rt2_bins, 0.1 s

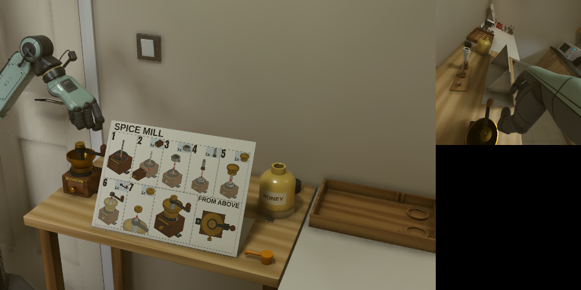R 277 501 229, -9 14 -99, 83 56 0, 24, tips 22 26 129, 22 86 130, 8 52 89, -13 48 79. Base. Camera 1734 482 848, -87 24 -43, 26 97 2

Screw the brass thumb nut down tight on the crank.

1 128 128 128 128 128 128 203 128 128 128 128 128 128 128 128 128 128 128 128 128 128 128
